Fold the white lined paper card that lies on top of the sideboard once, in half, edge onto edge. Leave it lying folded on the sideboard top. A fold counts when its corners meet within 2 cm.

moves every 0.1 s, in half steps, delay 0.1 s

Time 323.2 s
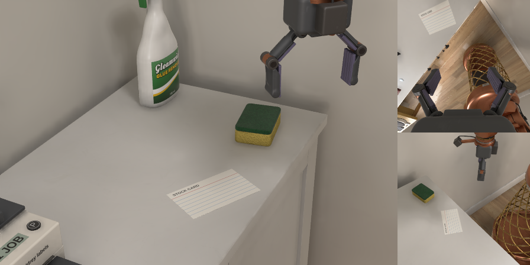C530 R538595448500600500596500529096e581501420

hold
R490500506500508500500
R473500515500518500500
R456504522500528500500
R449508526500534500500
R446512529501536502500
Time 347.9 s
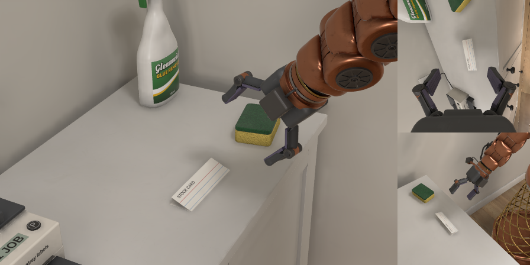C530 R519618462451574546554567449096e565521403

done
